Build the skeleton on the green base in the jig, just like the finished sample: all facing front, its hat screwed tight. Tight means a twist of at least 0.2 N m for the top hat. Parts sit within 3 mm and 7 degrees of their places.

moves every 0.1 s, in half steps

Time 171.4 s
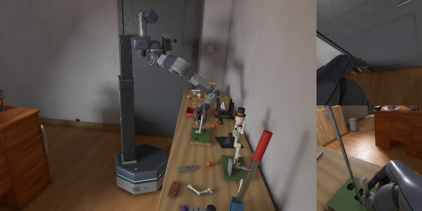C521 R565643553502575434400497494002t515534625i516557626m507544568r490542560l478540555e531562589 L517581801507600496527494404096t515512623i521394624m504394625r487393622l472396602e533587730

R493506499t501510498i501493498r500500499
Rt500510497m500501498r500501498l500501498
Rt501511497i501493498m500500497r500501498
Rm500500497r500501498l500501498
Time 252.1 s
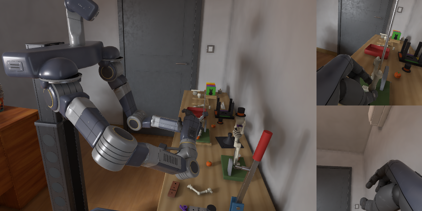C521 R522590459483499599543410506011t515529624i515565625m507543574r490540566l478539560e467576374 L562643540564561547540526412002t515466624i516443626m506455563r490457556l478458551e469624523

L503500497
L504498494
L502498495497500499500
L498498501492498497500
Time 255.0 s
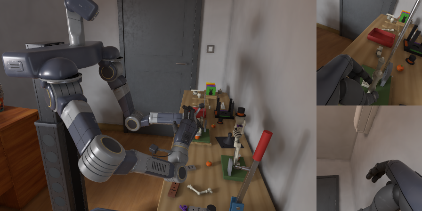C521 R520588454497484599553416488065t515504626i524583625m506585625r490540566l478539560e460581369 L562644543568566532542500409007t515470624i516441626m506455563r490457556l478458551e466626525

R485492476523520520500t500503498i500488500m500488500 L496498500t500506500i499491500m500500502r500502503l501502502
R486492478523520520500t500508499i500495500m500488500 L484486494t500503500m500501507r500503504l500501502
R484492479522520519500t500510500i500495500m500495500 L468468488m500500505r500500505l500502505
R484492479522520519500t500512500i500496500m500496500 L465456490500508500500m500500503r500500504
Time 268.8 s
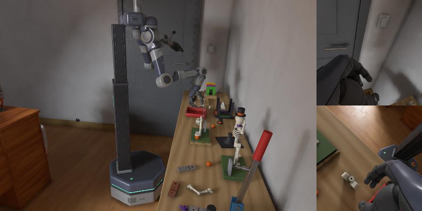C521 R571634612538589476408536486035t515522624i524572625m506571625r490540566l479539560e508587600 L560561802573566479474499404014t515474624i515432625m507456574r490460566l478461559e482587747

R504528480513520527500
R502528481513520527500
R502530481513520527500
R502528481512518525500
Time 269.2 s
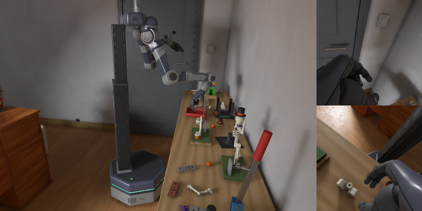C521 R571641608515597480401516504035t515522624i524572625m506571625r490540566l479539560e518583599 L560561802573566479474499404014t515474624i515432625m507456574r490460566l478461559e482587747

R502526481511518524500
R501522484509516520500
R499516489508512516500
R499508494504506509500
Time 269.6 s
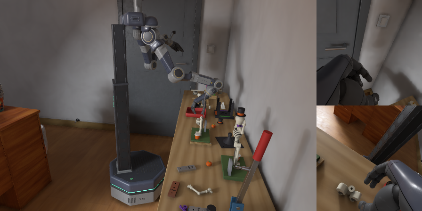C521 R571646606498599486401500515035t515522624i524572625m506571625r490540566l479539560e527578600 L560561802573566480474499404014t515474624i515432625m507456574r490460566l478461559e482587747

R498502496
R497500497500500500500
hold
hold
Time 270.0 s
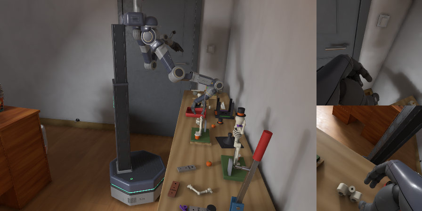C521 R571646605498599486401500515035t515522624i524572625m506571625r490540566l479539560e528577600 L560561802573566479474499404014t515474624i515432625m507456574r490460566l478461559e482587747

R498512496
R497532495
R497538493
R497532495
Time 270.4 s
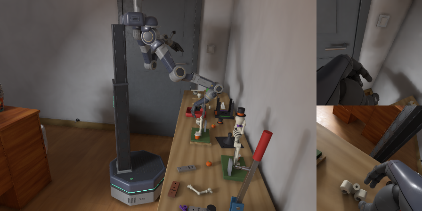C521 R571653604498599486401500515035t515522624i524572625m506571625r490540566l479539560e530576602 L560561802573566479474499404014t515474624i515432625m507456574r490460566l478461559e482587747

R497524495
R496520495
R497514497
hold
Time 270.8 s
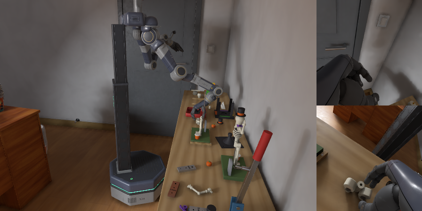C521 R571657604498599486401500515035t515522624i524572625m506571625r490540566l479539560e531575603 L560561802573566479474499404014t515474624i515432625m507456574r490460566l478461559e482587747

hold
Rt500501500m500499500
R497500499t500505500i500495500m500495500
R497502499
Rt500505500i500495500m500495500
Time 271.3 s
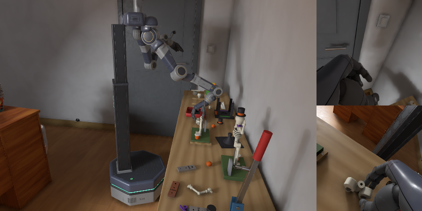C521 R571657604498599486401500515026t515526624i524567625m506567625r490540566l479539560e532575603 L560561802573566479474499404014t515474624i515432625m507456574r490460566l478461559e482587747

Rt500504500i500495500m500495500
Rt500504500i500495500m500495500
Rt500504500i500495500m500495500
Rt500504500i500495500m500495500
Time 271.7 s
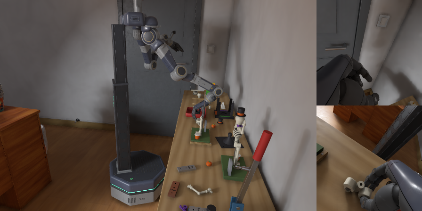C521 R571657604498599486401500515016t515530625i524562626m506561626r490540566l479539560e532575603 L560561802573566479474499404014t515474624i515432625m507456574r490460566l478461559e482587747

R497496499t499500500i500495500m500497500
R497484499t500504499i500499499m500499499r500500499
R497470499t501509497i499498498m500497498r500500498l500501498
R497466499t501514496i499497499m500496498r500500497l500500497
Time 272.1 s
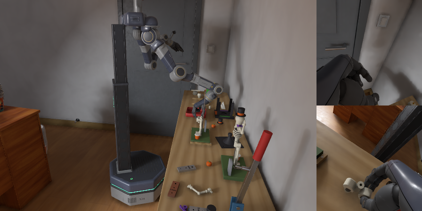C521 R571653604498599486401500515015t515531624i523561625m506561625r490540565l479539558e530576602 L560561802573566479473499404014t515474624i515432625m507456574r490460566l478461559e482587747

R496472500t501512497i499495499m500495498r500500497
R497484499r500500497l501500497
R497494499i499494498m499494497r500500497
Rr500500497l501501498
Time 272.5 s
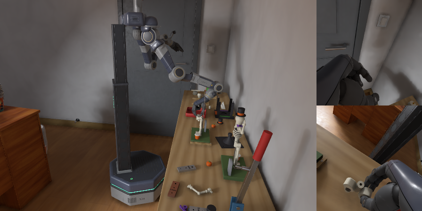C521 R571650603498599486401500515014t515532624i523561625m506560625r491540561l479539555e528577601 L560561802573566479474499404014t515474624i515432625m507456574r490460566l478461559e482587747

Rr500500497l500500498
hold
Rm500495498r499501497l500500498
R498500501
hold
Rr500501499l500501499
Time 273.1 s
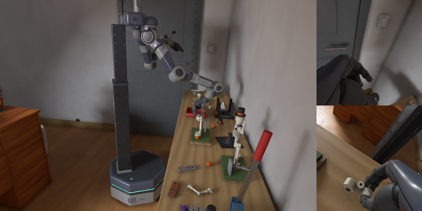C521 R571650604498599486401500515014t515532624i523560625m506560625r490541557l479540552e529577601 L560561802573566479474499404014t515474624i515432625m507456574r490460566l478461559e482587747

hold
hold
R497490493500512500500r500502499l500501499
R496482486500522500500
R496476482500530500500
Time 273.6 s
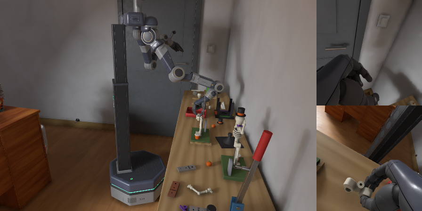C521 R570648602496599486403500526014t515532624i523560625m506560625r490543556l478541551e528577599 L560561802573566479473499404014t515474624i515432625m507456574r490460566l478461559e482587747

R496472478501534502500
R496470478501536502500
R497470479500536500500
R496470478500536500500
